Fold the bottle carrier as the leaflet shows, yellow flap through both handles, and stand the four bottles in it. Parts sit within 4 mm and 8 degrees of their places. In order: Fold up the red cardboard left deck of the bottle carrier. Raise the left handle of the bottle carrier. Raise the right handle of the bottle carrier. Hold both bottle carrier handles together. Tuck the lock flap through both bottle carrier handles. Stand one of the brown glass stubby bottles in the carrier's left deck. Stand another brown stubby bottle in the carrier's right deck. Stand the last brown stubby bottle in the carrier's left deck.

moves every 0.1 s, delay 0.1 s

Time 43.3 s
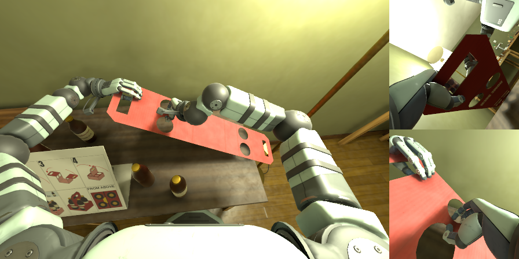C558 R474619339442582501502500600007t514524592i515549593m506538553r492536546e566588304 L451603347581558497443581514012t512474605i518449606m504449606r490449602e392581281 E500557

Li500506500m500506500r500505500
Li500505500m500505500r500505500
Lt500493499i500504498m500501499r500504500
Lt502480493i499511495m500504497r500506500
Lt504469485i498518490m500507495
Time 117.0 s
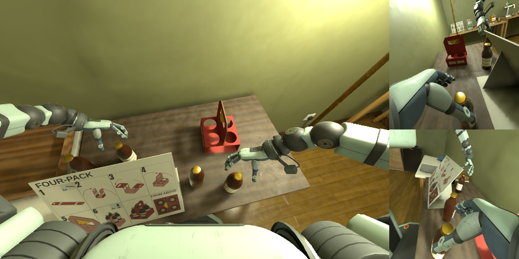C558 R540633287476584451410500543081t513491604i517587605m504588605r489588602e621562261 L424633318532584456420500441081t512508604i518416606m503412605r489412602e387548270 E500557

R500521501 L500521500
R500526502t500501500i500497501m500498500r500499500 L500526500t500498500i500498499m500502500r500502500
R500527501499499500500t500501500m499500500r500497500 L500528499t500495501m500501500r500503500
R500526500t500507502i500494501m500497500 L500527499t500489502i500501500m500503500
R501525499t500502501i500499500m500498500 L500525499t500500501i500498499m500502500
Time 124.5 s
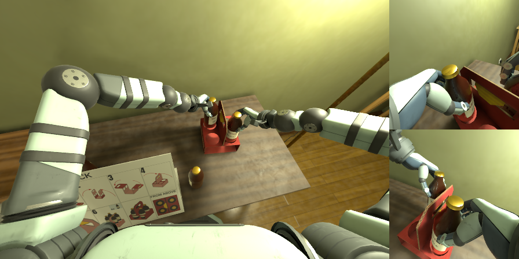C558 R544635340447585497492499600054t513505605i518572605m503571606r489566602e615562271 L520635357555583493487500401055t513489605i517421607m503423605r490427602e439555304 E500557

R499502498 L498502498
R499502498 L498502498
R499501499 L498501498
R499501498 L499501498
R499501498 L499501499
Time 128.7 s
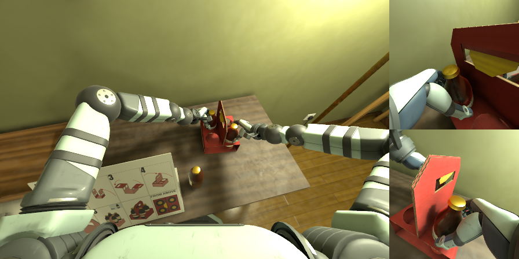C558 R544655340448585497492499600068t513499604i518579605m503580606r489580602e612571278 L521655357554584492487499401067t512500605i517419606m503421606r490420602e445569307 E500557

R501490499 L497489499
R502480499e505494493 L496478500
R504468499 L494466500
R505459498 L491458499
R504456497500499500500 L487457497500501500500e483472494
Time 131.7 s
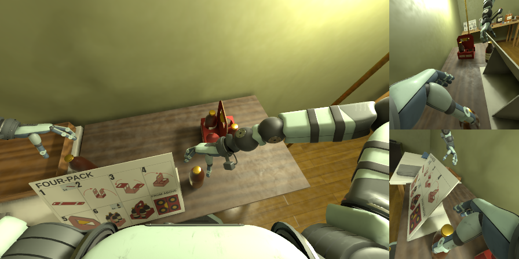C558 R503633293469584456418500558081t513491604i518584606m503588605r489588603e600559290 L381624308539584462429501429081t512508604i517412605m503413605r490412602e380551255 E500557

L493521495
L500520497
L502514499
L501508499
L501503499
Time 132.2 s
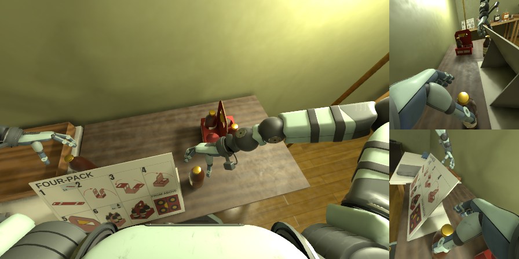C558 R503633293469584456418500558081t513491604i518585606m503588605r489588603e600559290 L379633307538584461429500430081t512508604i517412605m503413605r490412602e379557258 E500557

hold
hold
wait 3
R502500499 L504499499
R503500499
hold
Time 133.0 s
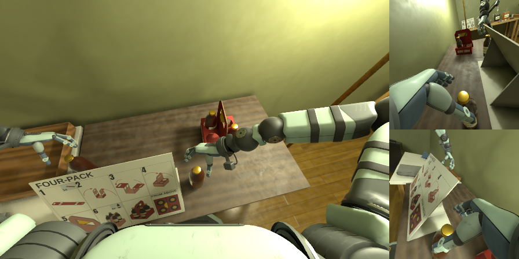C558 R503633293469584456418500558081t513491604i518585606m503588605r489588603e600559289 L380633307538584462429500430081t512508604i517412605m503413605r490412602e379557258 E500557

L502498498
hold
hold
R501504499 L501503498
R501510499 L501509497500501500500
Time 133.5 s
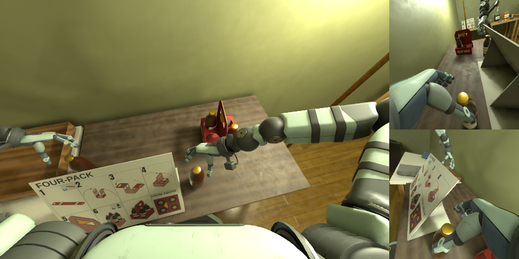C558 R503633293469584456418500558081t513491604i518586605m503588605r489588603e600559290 L380633307538584462429500430081t512508604i517412605m503413605r490412602e379557258 E500557

R502517500 L502517497
R502524501t500502501r500501500 L502524496t500498501
R502528500t500503501i500499500m500497500r500497500e498521505 L502527495i500503501m500503500r500503500
R502528500t500507502m500499500 L502527496500500501500t500492502i500504501m500501500
R501525499t500513502i500497501m500498500 L502525497t500499500i500501500r500501500
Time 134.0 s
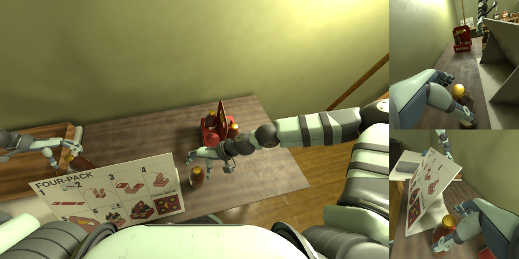C558 R504645294469584455418500558079t513493604i518584606m503586605r489586603e599568292 L381644306538584461428500430080t512506604i517414605m503414605r490414602e379564260 E500557

R501524499t500499500i500502499 L501523498t500497501i500501500m500501500r500501500
R501521499t500504501i500502500m500498500 L500520498t500489501i500505501m500504500
R501516499t500494499i500504499m500499500 L501515498t500502500i500501500m500501500
R501509499t500499500 L501508499500500500500i500499500
Rt500506501i500498500m500498500
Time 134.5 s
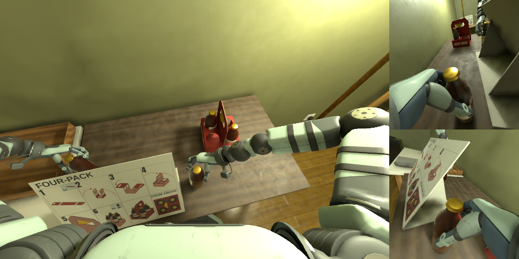C558 R504655294469584455418500558075t513497605i518584606m503585605r489585603e596574293 L381655305538584461428500430072t512501606i517418606m503416606r490415602e379572262 E500557

Rt500515502i500493502m500496501
Rt500516501i500492501m500495500r500497500 Li500499500
Rt500491498i500502499m500498500 Lt501497500i500503500m500503500r500504500
Rm500496499r500496500 Lt501496500m500504500r500505500
Rt500488498i500507499m500496500r500496500 Lt500496500i500503500m500504500r500505500
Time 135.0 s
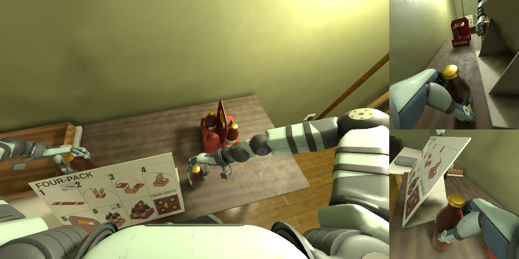C558 R504656294469584455418500558061t513506607i518578607m503580606r489583602e596574294 L381656306538584461428500430076t512505605i517416606m503416605r490416602e379572262 E500557

Rm500495500r500496500 Lt500496500i500503500m500505500r500505500
Rm500495500r500496500 Lt500496500i500503500m500505500r500505500
Ri500501500m500495500r500496500 Lt500496500i500503500m500505500r500505500
Ri500501500m500495500r500496500 Lt500497500i500503500m500499500r500505500
Rt500501500m500499500r500499500 L501499498t500497500m500499500r500505500
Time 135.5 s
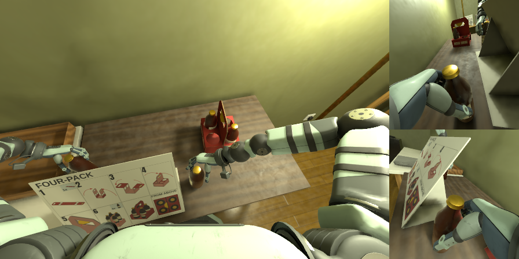C558 R504656294469584456418500558073t512494605i518586605m503573605r489576602e596574293 L381656306538584461428500430063t513498605i517422606m503422606r490426602e379572262 E500557

Rt500511502i500495501m500497499 Lt500497500i500498500r500505500
Rt501521502i500489502m500495499 Lt500497500r500501500
Rt501525502i499487503m500493499 Lt500497500
Lt500497500i500498500r500499500
Rt500516499i500493501m501490499r500498500 Lt500497500
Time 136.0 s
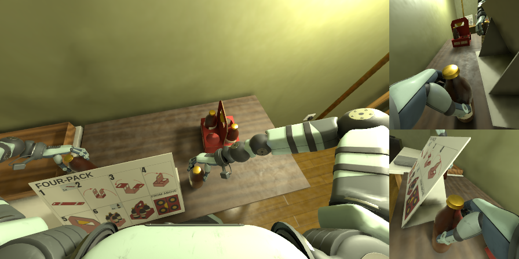C558 R504656294469584456418500558056t513506607i517576608m503573605r489575602e596574293 L381656305538584461428500430060t513494605i517420606m503421605r490428602e379572262 E500557

Lt500497500
Lt500496500i500502500m500502500r500497500
Rt500517499i500496500 Lt501486499i500508501m500505500
Lt501477496i500513501m500507499r500498500
Lt501477496i500512501m500508499r500502500
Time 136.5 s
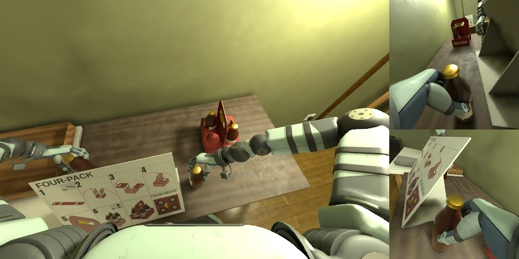C558 R504656294469584456418500558055t513506606i518575608m504572605r489573602e596574294 L380656305538584461428500430056t513490605i517422606m503422605r489425602e379572262 E500557

Lt501477495i500513500m500510499r500504500
Li500514500
Lt501477495m501511499r500503500
Lm501510499r500503500
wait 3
L501497500
hold
hold
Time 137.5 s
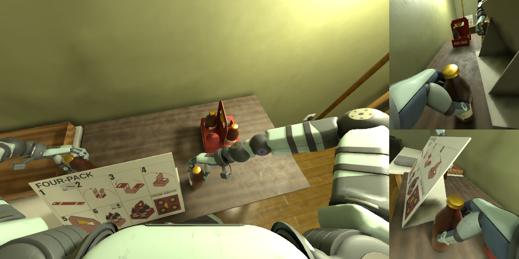C558 R504656294469584456418500558055t513506606i518575608m504572605r489573602e596574294 L381656306538584461428500430054t513490604i518423606m503423605r489428602e379572262 E500557

L502498499
hold
R501498499 L501496499
R501492499 L501491499
R503482500 L503483500
R509469501501502501500 L509474502500498500500
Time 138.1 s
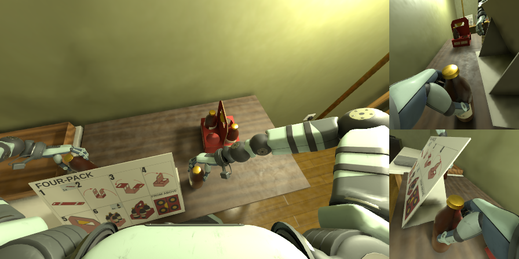C558 R504654294469584455418500558055t512506606i518575607m503573606r489573602e597572292 L381654305538584461428500430054t512490604i518423606m503423605r489428602e379570261 E500557

R518459502500504501500 L518468505500496500500
R532456505500506501500e533474468 L532470511500492500500t503476495i499512500
R542457508500508500500e539479457 L544475518501489500500
R548458510500509500500t503517499i499495500m500489498 L552479522501487500500e496493483
R549458510500509500500 L554481524500487500500e496498486
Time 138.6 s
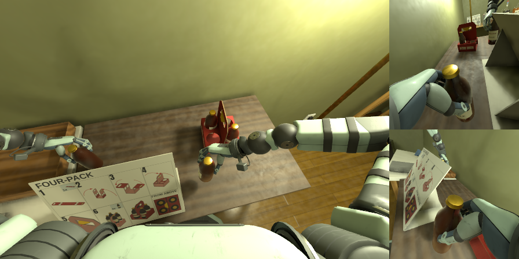C558 R518634297464584460425500566055t511506606i518575607m503573606r489573602e614560274 L395642312542584466438499422054t513490604i517423606m503423605r489428602e378559254 E500557

R549459510500509500500 L553482523500487500500e498500492
R548459510500509500500 L552482523501486500500
R549459511500510500500 L553482523501486500500
R549460512500510500500 L553482523501486500500
R545462515499509500500 L554482524501486500500
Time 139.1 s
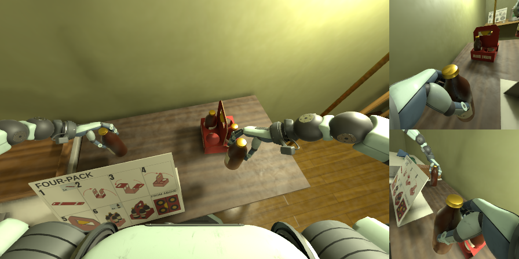C558 R542613303457584467438499578055t513507606i517575607m502573606r489573602e626564247 L423634324549584477459499409054t513490604i517423606m503423605r489428602e377558253 E500557

R537467522499509500500 L553482524501486499500
R522477535500510500500 L553483524501486499500
R507486548500510499500 L552483524501486500500
R495493556500510499500t500517499i501494501r500499500 L552483524501486500500
R489496560500510500500 L552483524501486500500
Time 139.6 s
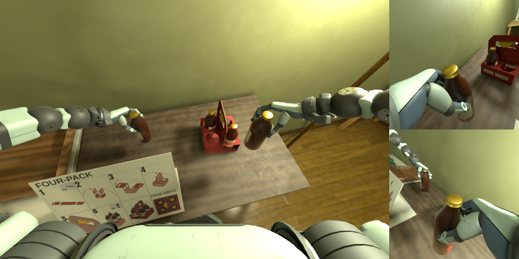C558 R554602318452584473451500587055t513507606i517575607m502572605r489573602e624560249 L448627336553584489480499402054t513490604i517423606m503423605r489428602e383551265 E500557

R488498561501510500500 L553483523500486500500
R488498560501510500500 L553482521501486499500
R488499555501510500500e473494543 L553486515501486499500e547485536
R489502547501509500500e475500537 L553492506501486500500e552488534
R492510531501506500500 L553499495501486500500
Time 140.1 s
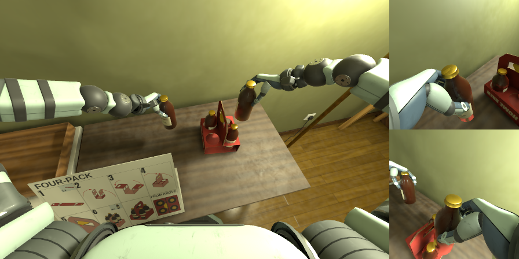C558 R548602352448584482468500595055t512506606i518575608m503573605r489573602e610550274 L479620347554584504508500400054t513490604i517423606m503423605r489428602e410539287 E500557

R495517516501503500500 L554505486500486500500
R498523505 L554509480500486500500
R499525500 L554510479501487500500
R499526498 L552511480501487499500
R498526498 L547513482501488499500
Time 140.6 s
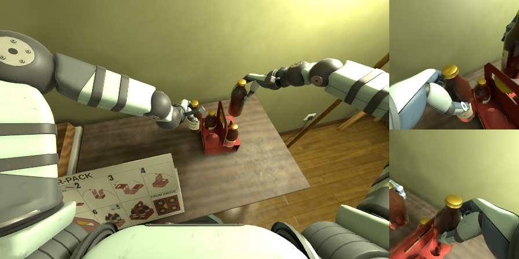C558 R546614359448584484471500596055t512506606i518575608m503573605r489573602e607555280 L507625340551584517531500405054t513490604i517423606m503423605r489428602e447537298 E500557

R497526498 L535515486500491500500t501476495r501502500
R497526498 L522515491500494500500
R496525498 L510512495
R496522498t503517499i499494500m501489498 L502507498
R497516498 L498502499
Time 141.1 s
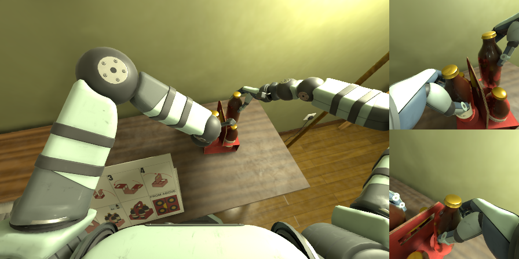C558 R544628359448584484471500596055t512506606i518575608m503573605r489573602e605560282 L521632335549584522541500409054t513490604i517423606m503423605r490428602e465543298 E500557

R499509498
R500503498
hold
hold
hold
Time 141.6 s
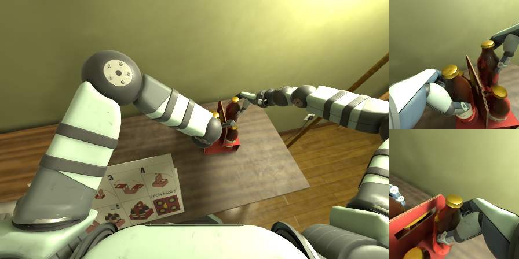C558 R544634359448584485472500596055t513506606i517575607m503572605r489573602e605563284 L521633336549584522541500409054t513490604i517423606m503423605r490428602e466544299 E500557

hold
hold
R498496498 L498498498
R497496498 L497498497
R497496498 L496498497
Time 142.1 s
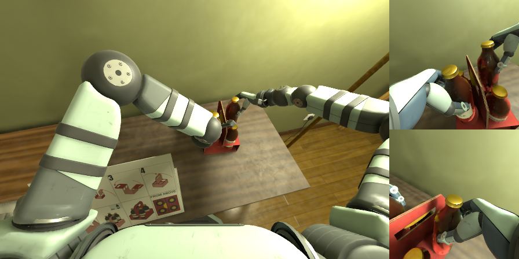C558 R544633359448584485472500596055t513506606i517575607m503572605r489573602e605563284 L521634336549584522541500409054t513490604i517423606m503423605r490428602e466544299 E500557

L497498498
Rt500517499
hold
hold
R498498499501500501500 L499498498
